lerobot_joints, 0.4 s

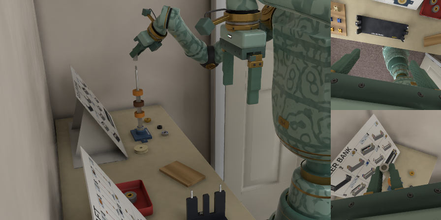R joints 46 40 -18 115 71 -153 -60, 527 -426 343, 51 -57 -65, -74 -67 0, 17. L joints 123 57 -94 108 156 -128 100, 421 278 419, 1 -1 -100, 1 -100 1, 110. Torso joints 367. Base. Camera 722 959 671, -20 -91 -37, -97 23 -4
{"right_j1.pos": 45.6, "right_j2.pos": 40.0, "right_j3.pos": -18.2, "right_j4.pos": 115.2, "right_j5.pos": 70.6, "right_j6.pos": -153.1, "right_j7.pos": -60.3, "right_grip.pos": 15, "left_j1.pos": 122.6, "left_j2.pos": 56.7, "left_j3.pos": -94.0, "left_j4.pos": 108.3, "left_j5.pos": 155.9, "left_j6.pos": -128.2, "left_j7.pos": 99.7, "left_grip.pos": 100, "t1.pos": 366.6, "forward.pos": 0.0, "left.pos": 0.0, "turn_left.pos": 0.0}

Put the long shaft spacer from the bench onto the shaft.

{"right_j1.pos": 44.1, "right_j2.pos": 42.4, "right_j3.pos": -20.3, "right_j4.pos": 114.9, "right_j5.pos": 66.3, "right_j6.pos": -145.9, "right_j7.pos": -62.8, "right_grip.pos": 8, "left_j1.pos": 122.6, "left_j2.pos": 56.7, "left_j3.pos": -94.0, "left_j4.pos": 108.3, "left_j5.pos": 156.0, "left_j6.pos": -128.2, "left_j7.pos": 99.7, "left_grip.pos": 100, "t1.pos": 366.6, "forward.pos": 0.1, "left.pos": 0.2, "turn_left.pos": 0.0}
